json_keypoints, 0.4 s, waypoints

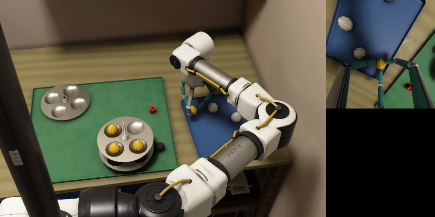R 620 -373 32, 0 0 -100, -9 100 0, 34, tips 0 -24 199, 20 11 199, -20 12 199. Base. Camera -328 -182 1164, 64 -6 -76, -8 -100 1
{"arm": {"points": [620.5, -372.7, 151.6, 623.0, -399.8, 31.7, 617.9, -345.9, 31.6], "thumb": [0.0, -23.9, 199.0], "index": [20.0, 11.3, 198.8], "middle": [-20.4, 11.8, 198.6]}, "base": [0.0, 0.0, 0.000]}

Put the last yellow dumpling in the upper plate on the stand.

{"arm": {"points": [620.1, -371.9, 144.0, 623.0, -400.4, 24.1, 617.6, -343.6, 24.0], "thumb": [0.0, -24.8, 199.5], "index": [21.5, 12.3, 199.2], "middle": [-21.9, 12.8, 199.0]}, "base": [-0.2, 0.0, 0.000]}
